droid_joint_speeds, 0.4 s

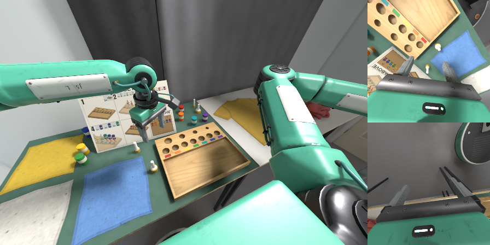R joints 100 33 81 117 81 90 29, 80 -683 142, 0 0 -100, 0 100 0, 110. L joints 110 12 -93 103 -71 87 -55, 466 -58 207, 0 0 -100, -57 82 0, 77. Torso joints 573. Base. Camera 132 -35 531, 69 -29 -66, -39 -92 0

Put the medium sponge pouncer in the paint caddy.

[0.00, 0.00, 0.00, 0.00, 0.00, 0.00, 0.00, 0.00, 0.03, 0.08, -0.11, 0.18, -0.01, -0.13, 0.76, 0.42, 0.000, 0.000, 0.000, 0.000]
